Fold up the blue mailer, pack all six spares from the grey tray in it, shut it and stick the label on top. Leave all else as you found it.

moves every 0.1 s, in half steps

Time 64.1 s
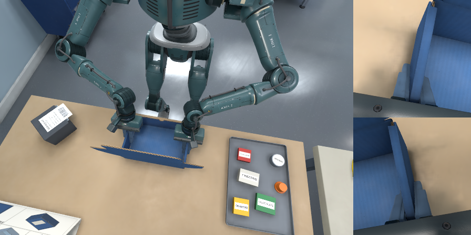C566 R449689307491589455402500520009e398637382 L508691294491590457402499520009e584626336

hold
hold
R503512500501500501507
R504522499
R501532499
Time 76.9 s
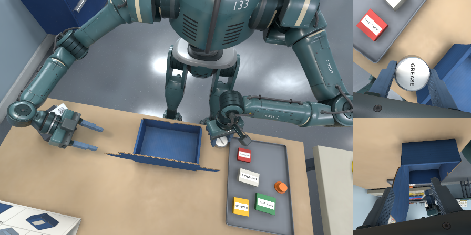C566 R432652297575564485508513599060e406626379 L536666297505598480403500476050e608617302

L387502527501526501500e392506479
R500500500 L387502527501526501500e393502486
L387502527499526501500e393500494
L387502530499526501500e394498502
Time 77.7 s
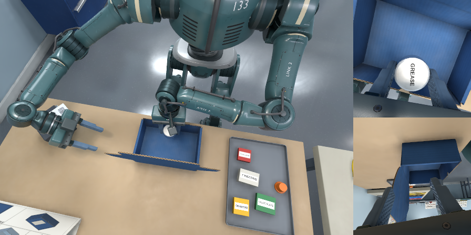C566 R432652297575564485508513599060e406626379 L490668309498598480401501513050e564618302

L445550514500514503500
L471568507
L491576502e495528515
L499570501
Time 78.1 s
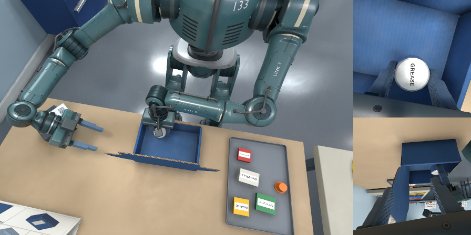C566 R432652297575564485508513599060e406626379 L482681311496598480402500519050e557623306

L501560499
L501550499500500500500
L500528500
L501510501
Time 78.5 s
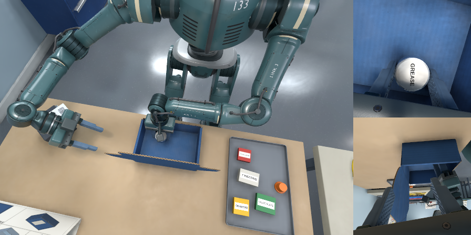C566 R432652297575564485508513599060e406626379 L482691311496598480402500519050e557627309

L500500500
hold
L500500500500500500515
L500500500500500500510
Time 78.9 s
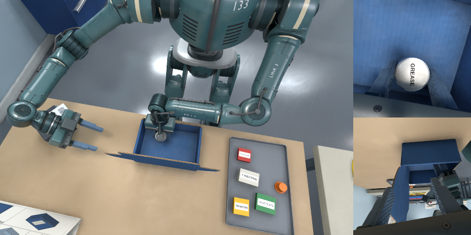C566 R432652297575564485508513599060e406626379 L482691311496598480402500519052e557627309

hold
hold
hold
hold
L501468504
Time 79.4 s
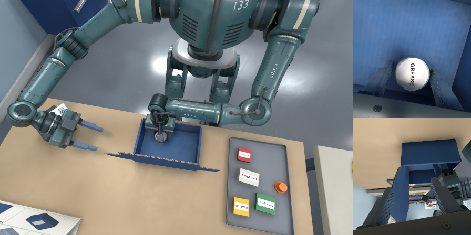C566 R432652297575564485508514599060e406626379 L482691311496598480402500519060e557627309

L502434511
L504408513e500460479
L511408509e504458478
L531424496
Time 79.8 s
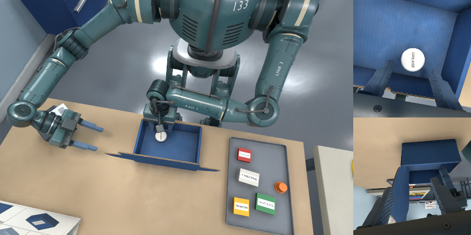C566 R432652297575564485508513599060e406627379 L483673313495598480402499520060e558620305

L558448483
L582474472
L597490464
L601496460e606490480
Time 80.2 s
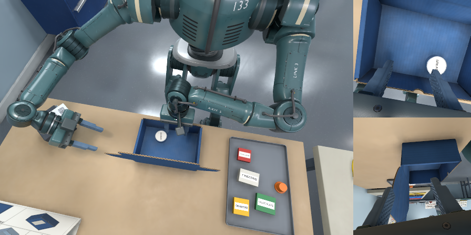C566 R432652297575564485508514599060e406627379 L501667307495598480402499519060e573618299

L604498460e607486487
L603498461
L603498461501502499500
L603498461
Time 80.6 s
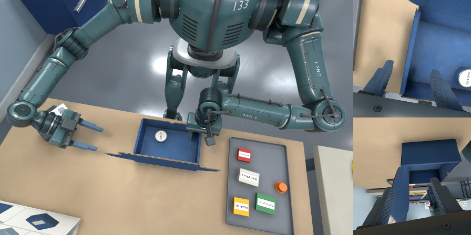C566 R432652297575564485508514599060e406626379 L522667299495598480402499520060e596615298

L604498460
L604498460e605474527
L603496459
L592496452
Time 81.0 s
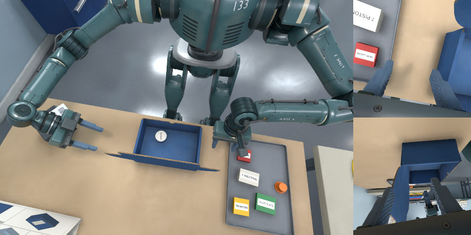C566 R432652297575564485508514599060e406626379 L544666290495598480402500520060e619611304

L579496445
L560498429
L543500416
L523500403500502500500
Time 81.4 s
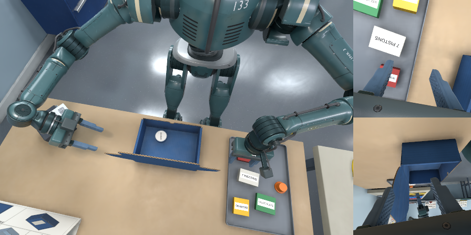C566 R432652297575564485508514599060e406626379 L555666275495598480402500521060e629608309

L512504397
L508518398
L508536407e467504481
L510556416
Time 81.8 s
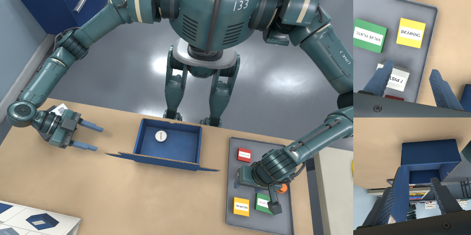C566 R432652297575564485508514599060e406626379 L557671254495598480402499521060e624608306

L511564428
L508550458499502499500
hold
hold
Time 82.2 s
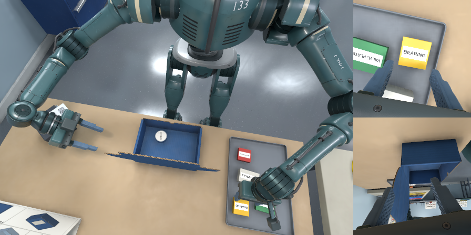C566 R432652297575564485508514599060e406626379 L558678246496598480403500522060e618611304

L499500501
L500504497500498500507
L497520484
L491534473500496500500
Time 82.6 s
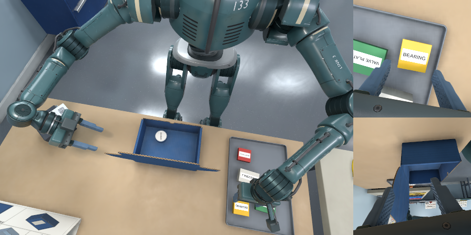C566 R432652297575564485508514599060e406626379 L558681244496598480402500521067e617612303

L493542474
L495540483
L498538489
L498536491
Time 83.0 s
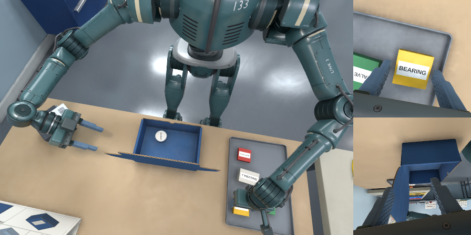C566 R432652297575564485508514599060e406626379 L557689241496598480402500520067e612616302

L497522494
L501508499
hold
hold
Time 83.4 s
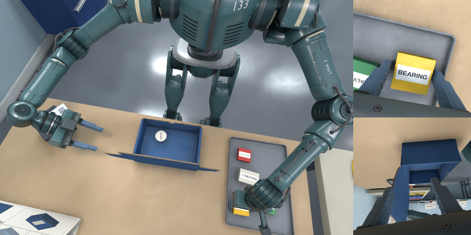C566 R432652297575564485508514599060e406626379 L557691240496598480402500520067e610618303

L499500501500500500483
hold
L500500500
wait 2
L500500500500500500494
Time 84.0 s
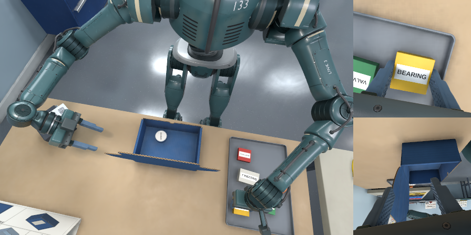C566 R432652297575564485508514599060e406626379 L557691240496598480402500520055e610618303

hold
hold
L500470500
L500438503
L499414520e533462500
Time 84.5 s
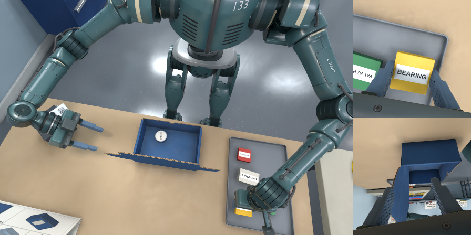C566 R432652297575564485508513599060e406626379 L557683241496598480402500520055e612615302

L498414545e542460505
L498422572e553464514
L497436592e551472518
L496456603e546482521
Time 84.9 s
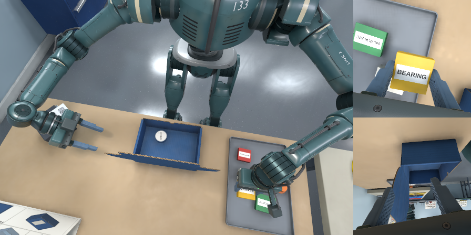C566 R432652297575564485508513599060e406627379 L556668257496598479402500520055e622608305

L494472607e541490522
L491488613
L484498611
L467502600
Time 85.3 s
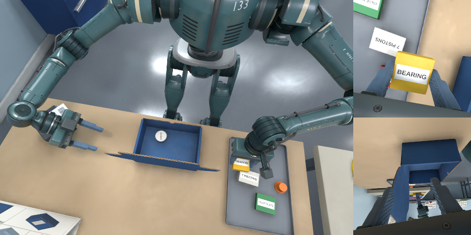C566 R433652297575564485508514599060e406627379 L554666279496598479402500520055e629608309

L447502588500498500500
L424504568
L406504558e416518460
L397504547
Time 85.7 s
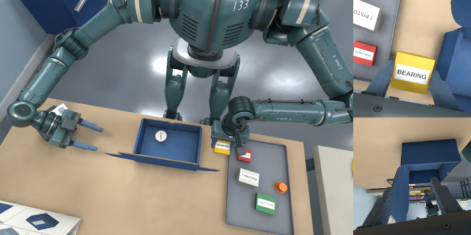C566 R432652297575564485508513599060e406626379 L537666293496598479402500519055e617612303

L393502543
L390504543
L390506543
L400512539e395516495
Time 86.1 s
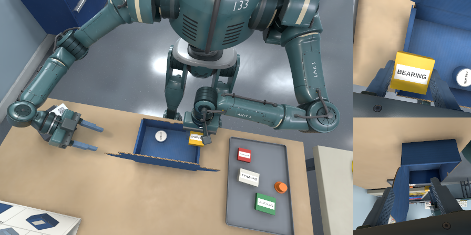C566 R432652297575564485508513599060e406626379 L515668302496598480402500519055e593616298

L416524533e413514503
L444546521e444524510
L470568511e472534514
L490576504e492534515
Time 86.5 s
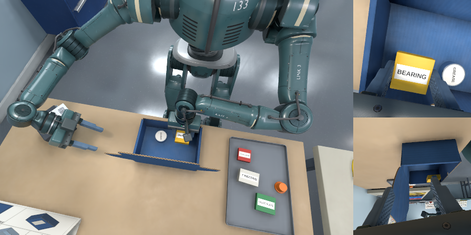C566 R432652297575564485508513599060e406627379 L504679306496598480402500519055e580621300

L499572501e499530514
L501562501
L501548501
L500528500
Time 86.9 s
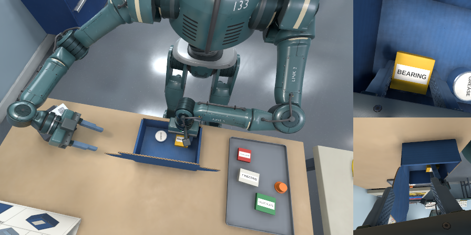C566 R432652297575564485508513599060e406626379 L504691306496598480402500519055e580627303

hold
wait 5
L500498500
hold
hold
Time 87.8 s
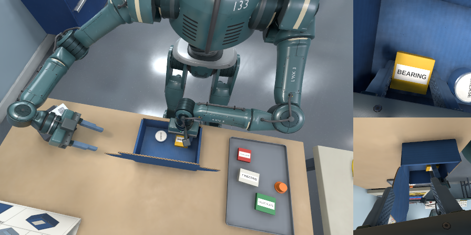C566 R432652297575564485508513599060e406626379 L504691306496598480402500519055e580627303

L500500500500500500514
L500500500500500500509
hold
hold
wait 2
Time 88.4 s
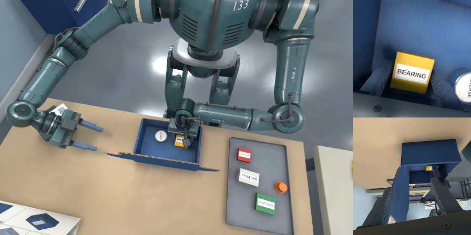C566 R432652297575564485508514599060e406626379 L504691306496598480402500519064e580627303

L503466506
L502430511
L505406512e504458480
L514404506
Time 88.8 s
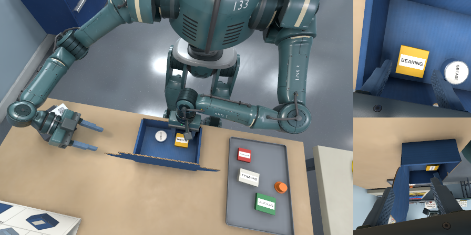C566 R432652297575564485508514599060e406626379 L505676308496598479402500520064e580623301

L537424491500502500500
L564454475
L588478461501504499500
L600490456501506499500
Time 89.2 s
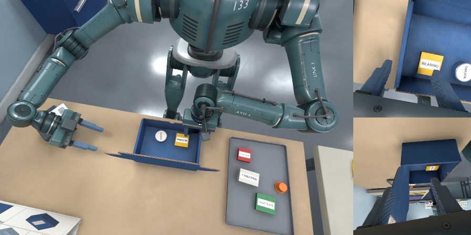C566 R432652297575564485508514599060e406626379 L519667302495598480402500522064e593617298

L606494453500506500500e618474515
L606494453500506500500e615470523
L606496453500506500500
L604496452500506500500
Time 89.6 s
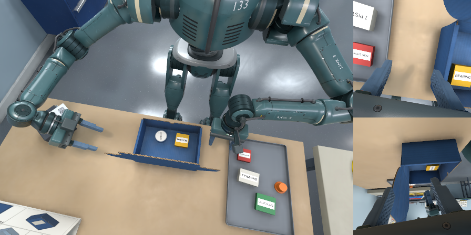C566 R432652297575564485508514599060e406627379 L541666292494598480404499526064e617611303

L599496448501506499500
L594500442501506499500
L584516435500506500500
L576538432500506500500
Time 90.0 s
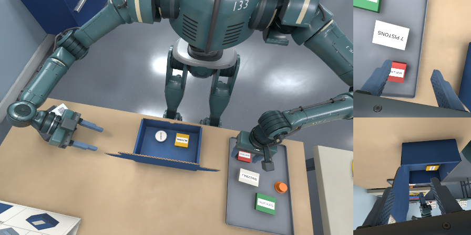C566 R432652297575564485508514599060e406626379 L560668280493598480405499531064e634607313

L570558437499506499500
L566566448499506499500e522504521
L541544471
L516516488
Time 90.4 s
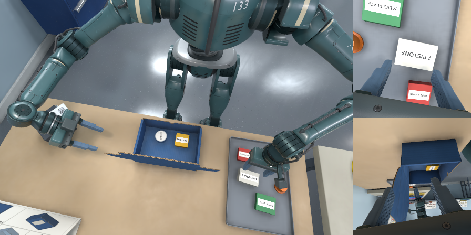C566 R433652297575564485508513599060e406627379 L571678271493598480406500534064e639608317

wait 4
L499500501
hold
hold
hold
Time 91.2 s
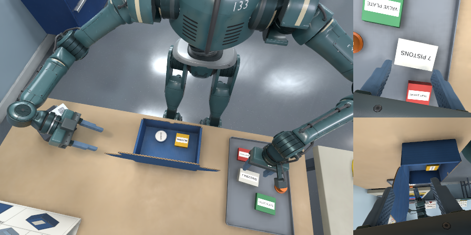C566 R432652297575564485508514599060e406627379 L571678271493598480406500534064e639608317

L495508494500498500535
L491516487500494500500
L490522482500492500500
L491522484500492500500
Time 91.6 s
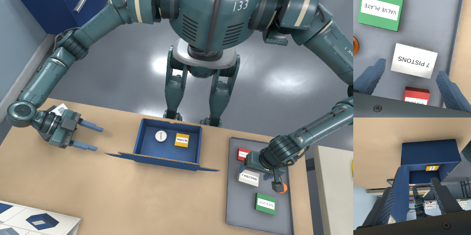C566 R432652297575564485508513599060e406627379 L569682268494598480405500530088e637610315

L492526485
L495532486500496500500
L495540488
L498540491
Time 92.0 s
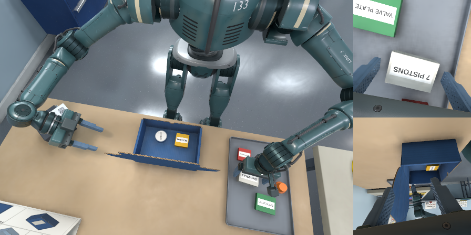C566 R432652297575564485508513599060e406627379 L568689265494598480404500528099e633613314

L499528496
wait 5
L501500499
hold
hold
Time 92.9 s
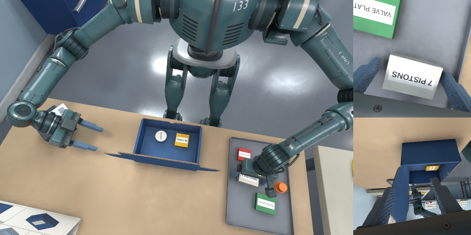C566 R432652297575564485508514599060e406627379 L568691265494598480404500528099e632615314

hold
L500500500500500500469
hold
hold
hold
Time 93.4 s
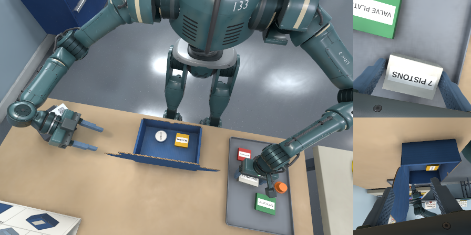C566 R432652297575564485508514599060e406627379 L568691265494598480404500528080e632615314

hold
hold
hold
hold
L500472500
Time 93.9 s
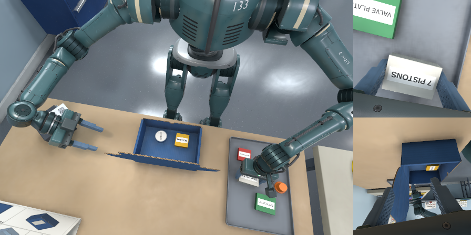C566 R432652297575564485508513599060e406627379 L568691265494598480404500528075e632615314

L499442501
L489418512
L480414532e509466498
L466418552500498500500e503470494
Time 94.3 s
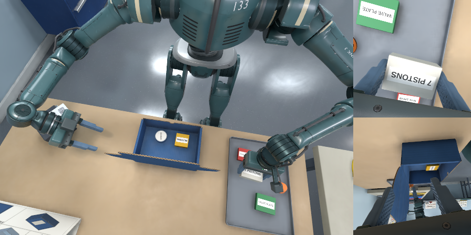C566 R432652297575564485508514599060e406626379 L565675269494598480404500527075e635609314

L457430569e499480493
L448450579500498500500e485494486
L439466576500496500500e471500477
L421484555e444510462
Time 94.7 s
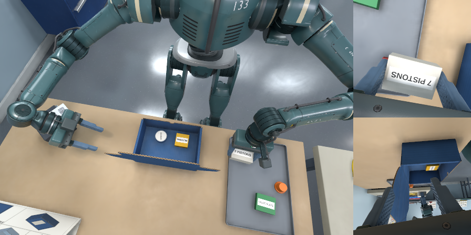C566 R433652297575564485508513599060e406626379 L554666285495598479403500525075e632607311

L404496530e418516450
L393502516500498500500
L389502511
L389500511501498501500
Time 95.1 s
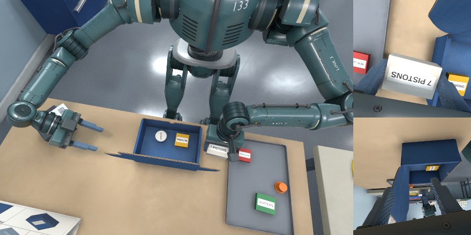C566 R432652297575564485508513599060e406627379 L532666288495598480403500524075e613611301

L390500510501498501500
L392500509499496501500e389508482
L389500511e387504489
L389500511499498501500e390502497
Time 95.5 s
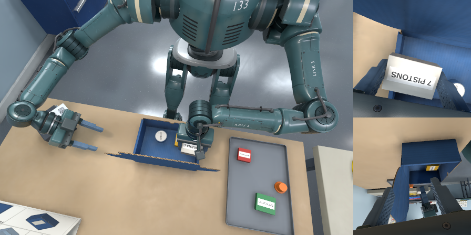C566 R432652297575564485508513599060e406626379 L509667290496598480402500522075e589613297

L390500510e394500504
L392500509500498500500e393498513
L395502509500498500500e394498520
L410514508e412504525
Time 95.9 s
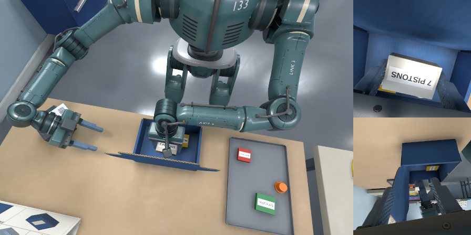C566 R432652297575564485508513599060e406626379 L487668292497598480402501520075e567614299

L427530506499498501500e431512528
L457552503e459520523
L479568500e479526519
L496572498
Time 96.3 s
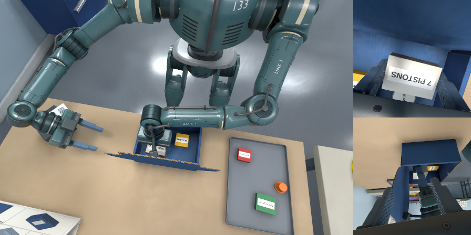C566 R432652297575564485508513599060e406626379 L479679293496598479402500519075e556617305

L501564499
L501554501
L500544500
L500526500
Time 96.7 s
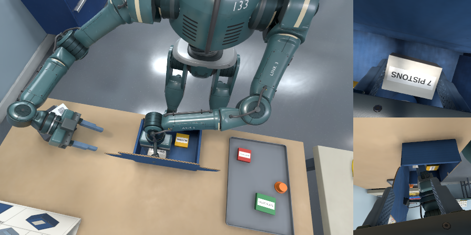C566 R432652297575564485508513599060e406626379 L479690293496598479402500519075e555623308

hold
hold
hold
L500500500500500500514
L500500500500500500508
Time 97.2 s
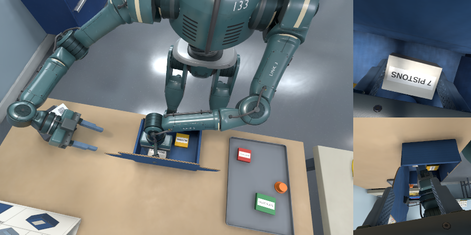C566 R432652297575564485508513599060e406626379 L479691293496598479402500519075e555624308

hold
hold
hold
hold
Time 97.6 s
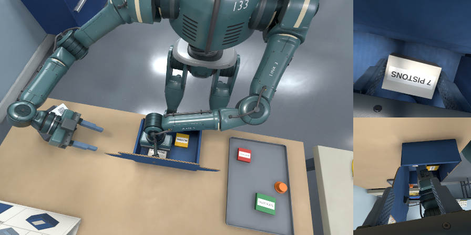C566 R432652297575564485508514599060e406626379 L479691293496598479402500519083e555624308

hold
hold
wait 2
L503466506
L504432513
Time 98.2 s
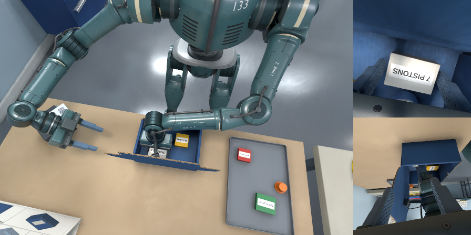C566 R432652297575564485508513599060e406627379 L479686294496598479402500519083e555623307

L506406513e513458475
L512406511e518456475
L538424501e540466472
L567450496e565480471
